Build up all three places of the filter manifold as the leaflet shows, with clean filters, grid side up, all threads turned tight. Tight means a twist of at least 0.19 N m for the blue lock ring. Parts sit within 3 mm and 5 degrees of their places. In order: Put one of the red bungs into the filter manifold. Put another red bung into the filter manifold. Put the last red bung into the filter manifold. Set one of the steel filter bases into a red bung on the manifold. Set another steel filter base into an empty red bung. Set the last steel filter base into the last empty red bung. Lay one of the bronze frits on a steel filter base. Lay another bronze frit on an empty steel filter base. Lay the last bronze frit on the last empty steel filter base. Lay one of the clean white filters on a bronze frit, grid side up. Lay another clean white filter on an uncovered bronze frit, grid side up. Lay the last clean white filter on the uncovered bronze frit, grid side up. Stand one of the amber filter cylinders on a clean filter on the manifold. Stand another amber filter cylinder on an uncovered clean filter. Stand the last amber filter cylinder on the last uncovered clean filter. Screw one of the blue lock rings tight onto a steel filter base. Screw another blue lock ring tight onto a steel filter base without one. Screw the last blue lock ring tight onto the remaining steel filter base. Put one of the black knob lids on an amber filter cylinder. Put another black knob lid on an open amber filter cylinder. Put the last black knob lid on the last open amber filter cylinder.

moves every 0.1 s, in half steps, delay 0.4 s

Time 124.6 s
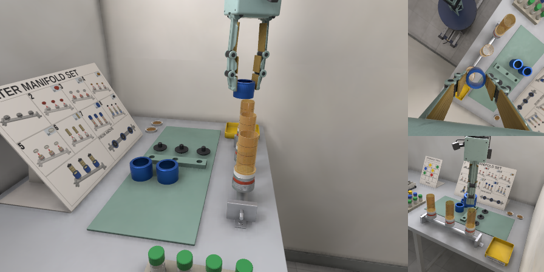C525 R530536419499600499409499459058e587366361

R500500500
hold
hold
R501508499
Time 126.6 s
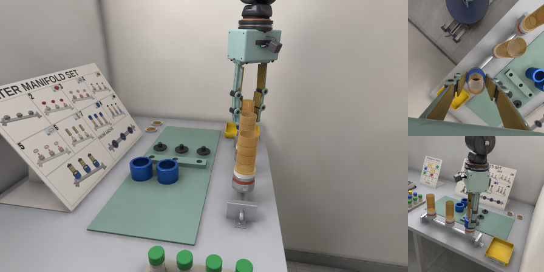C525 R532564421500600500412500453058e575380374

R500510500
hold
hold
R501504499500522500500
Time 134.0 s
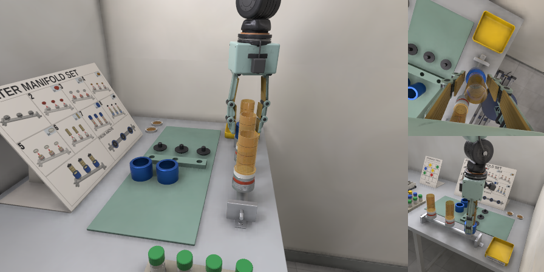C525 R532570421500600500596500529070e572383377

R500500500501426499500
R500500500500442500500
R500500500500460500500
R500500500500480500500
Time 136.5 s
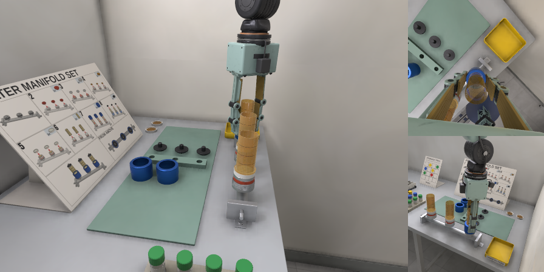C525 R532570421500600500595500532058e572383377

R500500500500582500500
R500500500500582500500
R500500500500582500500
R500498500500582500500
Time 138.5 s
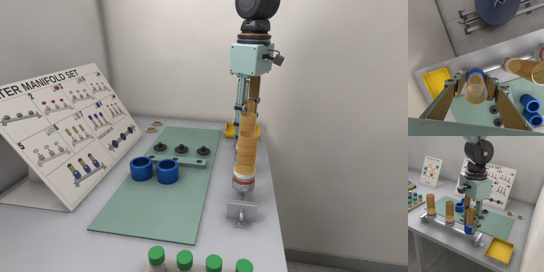C525 R532571421500600500443500418058e572384378

hold
R500500500500486500500
R500502500500470500500
R500502500500450500500
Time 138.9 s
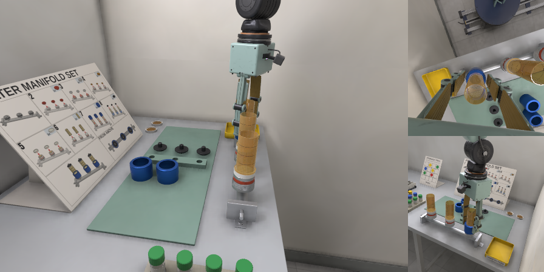C525 R532570421500600500443500418070e572383377

R500502500500432500500
R500500500500422500500
R500500500500420500500
R500500500500420500500
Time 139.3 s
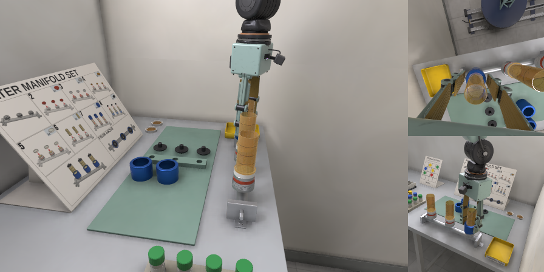C525 R532571421500600500462500407070e572384378

R500500500500420500500
R500500500500420500500
R500500500500418500500
R500500500500418500500
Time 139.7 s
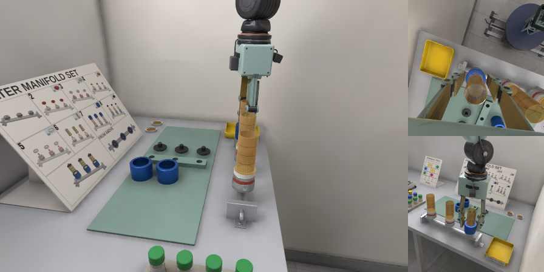C525 R532571421500600500520500402070e572384378

R500500500500420500500
R500500500500420500500
R500500500500420500500
R500500500500422500500
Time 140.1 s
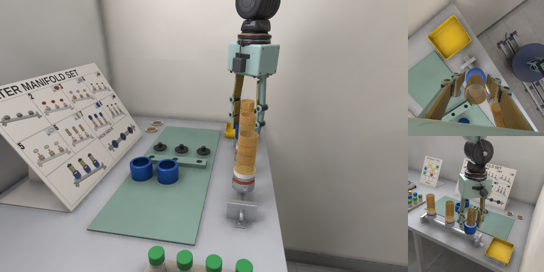C525 R532571421500600500573500432070e572384378

R500500500500422500500
R500500500500420500500
R500500500500420500500
R500500500500420500500
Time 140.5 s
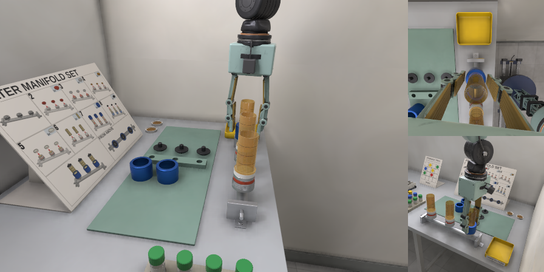C525 R532571421500600500598500478070e572384378

R500500500500420500500
R500500500500420500500
R500500500500420500500
R500500500500420500500
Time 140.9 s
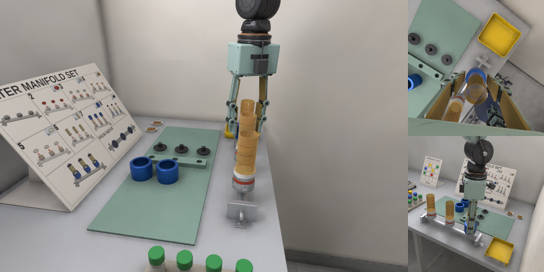C525 R532571421500600500590500544070e572384378

R500500500500420500500
R500500500500420500500
R500500500500420500500
R500500500500432500500
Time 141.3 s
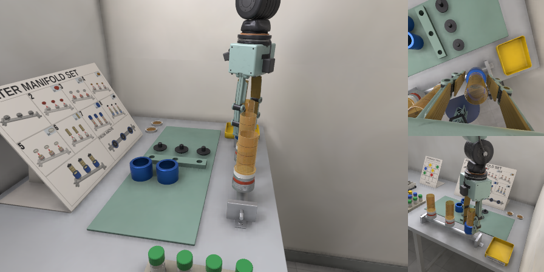C525 R532571421500600500549500587070e572384378

R500500500500450500500
R500500500500472500500
hold
hold
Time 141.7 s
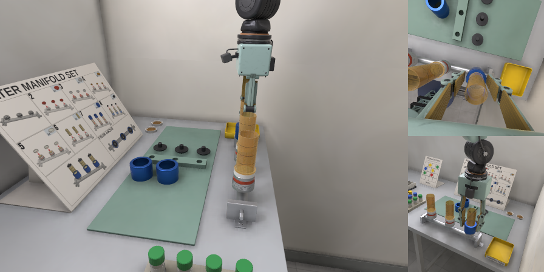C525 R532571421500600500494500600070e572384378

R500500500500500500477
hold
hold
hold
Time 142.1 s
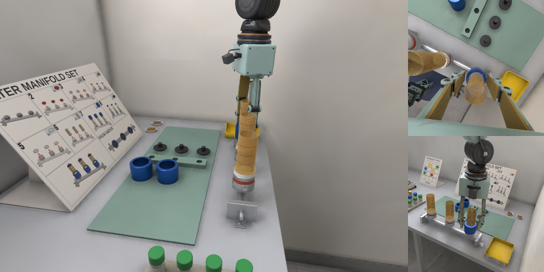C525 R532571421500600500481500598070e572384378

R500500500500502500500
R500500500500520500500
R500500500500542500500
R500500500500562500500
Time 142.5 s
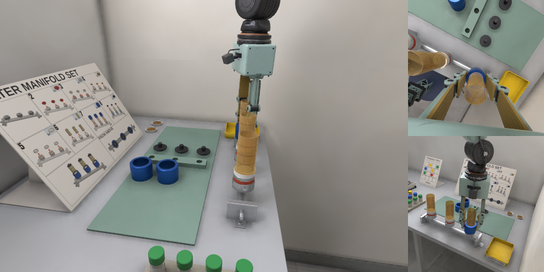C525 R532571421500600500481500598058e572384378

R500500500500574500500
R500500500500580500500
R500500500500582500500
R500500500500582500500
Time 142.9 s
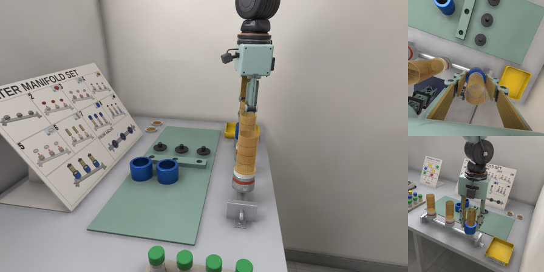C525 R532571421500600500509500600058e572384378

R500500500500580500500
R500500500500582500500
R500500500500582500500
R500500500500582500500
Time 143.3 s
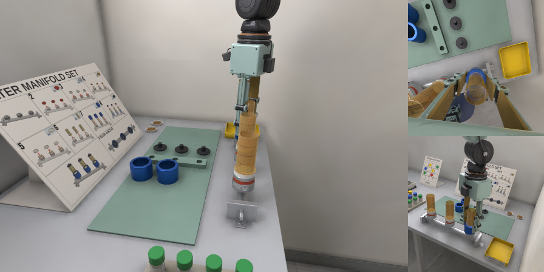C525 R532571421500600500565500576058e572384378

R500500500500580500500
R500500500500580500500
R500500500500582500500
R500500500500582500500
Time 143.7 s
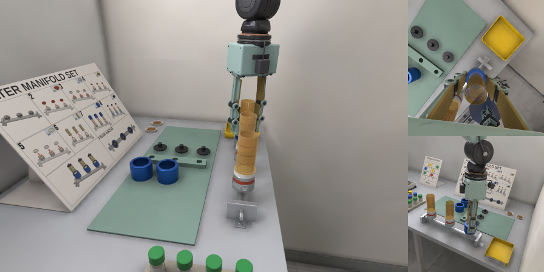C525 R532571421500600500597500525058e572384378

R500498500500582500500
R500498500500582500500
R500498500500582500500
R500498500500582500500
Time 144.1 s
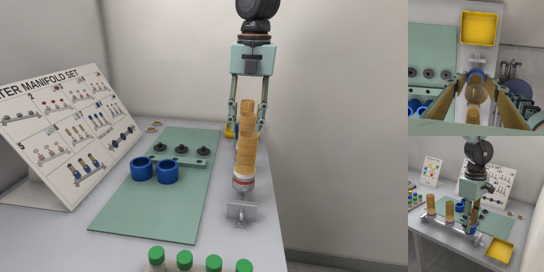C525 R532571421500600500594500465058e572384378

R500498500500580500500
R500498500500564500500
R500498500500546500500
R500498500500534500500
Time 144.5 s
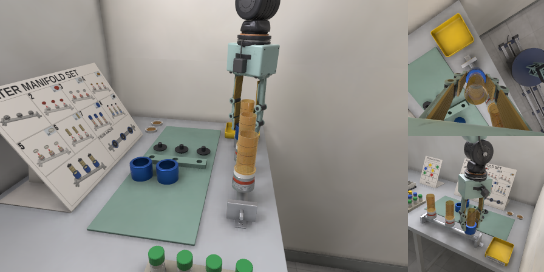C525 R532571421500600500556500417058e572384378

R500498500500532500500
R500498500500534500500
R500498500500534500500
R500498500500534500500
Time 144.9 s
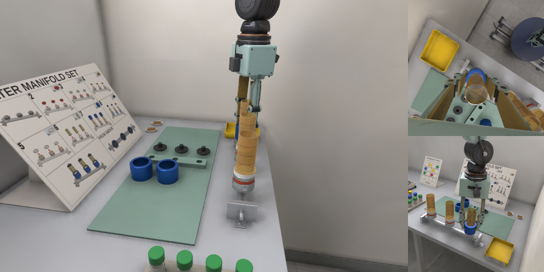C525 R532571421500600500521500402058e572384378

R500498500500534500500
R501498499500524500500
R501498499500510500500
hold
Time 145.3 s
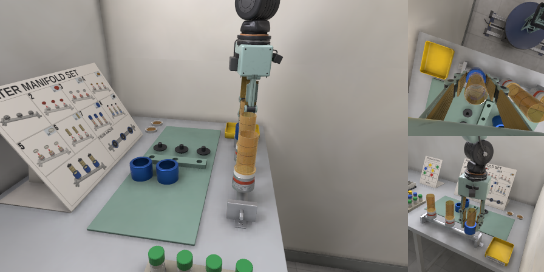C525 R532571421500600500497500400058e572384378

hold
R500498500500504500514
hold
hold
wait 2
